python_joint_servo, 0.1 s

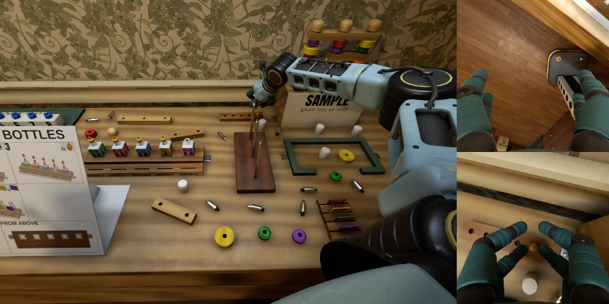R joints 97 63 -110 74 78 -47 124, 639 -474 71, 55 -14 -82, -25 -97 0, 14, tips 19 -15 131, 19 15 131, -19 15 131, -19 -15 131. L joints 31 116 -14 119 -61 96 -69, 329 403 242, 0 0 -100, 0 -100 0, 112, tips 19 66 131, 19 -66 131, -19 -66 131, -19 66 131. Torso joints 680. Base. Head -30 48. Camera 121 -40 519, 58 -34 -74, -51 -86 0
right.servo_j([1.690, 1.101, -1.921, 1.298, 1.366, -0.812, 2.157])
right.gripper.move(0.014)
right.move_thumb(0.019, -0.015, 0.131)
right.move_index(0.019, 0.015, 0.131)
right.move_middle(-0.019, 0.015, 0.131)
right.move_ring(-0.019, -0.015, 0.131)
left.servo_j([0.540, 2.019, -0.236, 2.079, -1.066, 1.669, -1.211])
left.gripper.move(0.112)
left.move_thumb(0.019, 0.066, 0.131)
left.move_index(0.019, -0.066, 0.131)
left.move_middle(-0.019, -0.066, 0.131)
left.move_ring(-0.019, 0.066, 0.131)
torso.move(0.680)
base.move(0.000, 0.000, 0.000)
head.move(-0.531, 0.830)

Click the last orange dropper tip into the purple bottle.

right.servo_j([1.687, 1.099, -1.922, 1.298, 1.360, -0.805, 2.162])
right.move_thumb(0.019, -0.016, 0.132)
right.move_index(0.019, 0.015, 0.132)
